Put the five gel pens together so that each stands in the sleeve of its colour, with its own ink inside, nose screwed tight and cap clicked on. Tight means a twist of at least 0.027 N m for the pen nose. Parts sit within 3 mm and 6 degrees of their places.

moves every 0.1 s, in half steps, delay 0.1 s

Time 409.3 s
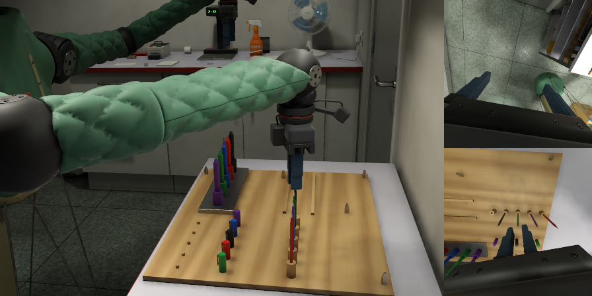C520 R529606472500600500507500400018e431551391 L504567703500600500482500402110e398567746

hold
hold
hold
R498510498
R498522498
R498526498
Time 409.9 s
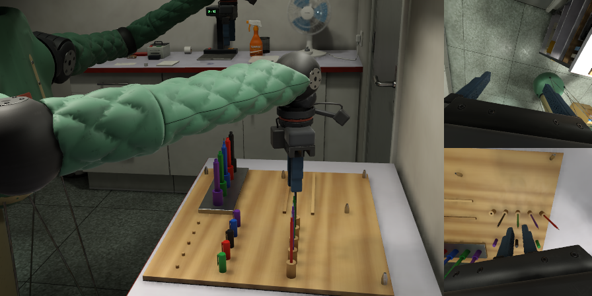C520 R529609472500600500507500400018e432552391 L504567703500600500482500402110e398567746

R498520498
R496516498
R496508498
R498502498
hold
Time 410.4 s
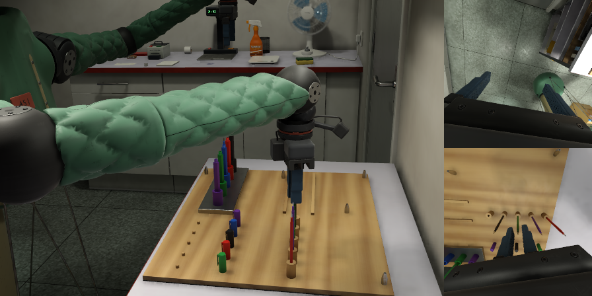C520 R529612471500600499508500400018e432554390 L504567703500600500482500402110e398567746

R498498498502502500482
hold
R498498498500500498500
hold
hold
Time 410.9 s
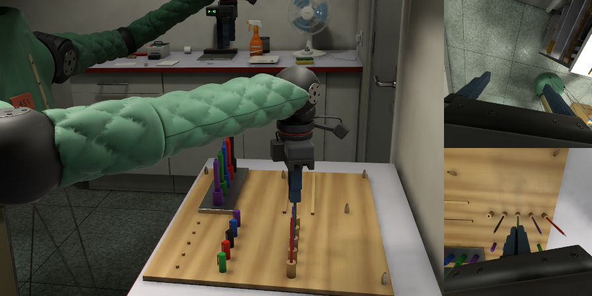C520 R529613471500600500507500400003e431554390 L504567703500600500482500402110e398567746

hold
R498466498
R496432502e509472509
R486400518e511458513
R472392539e516454518
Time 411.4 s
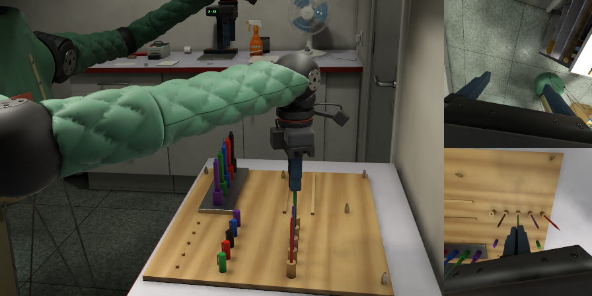C520 R528598474501600500507500400003e431549391 L504567703500600500482500402110e398567746

R457404567e523458526
R447422588e529466531
R440438601e536468538
R437444603e539470542
R437448603e539470544
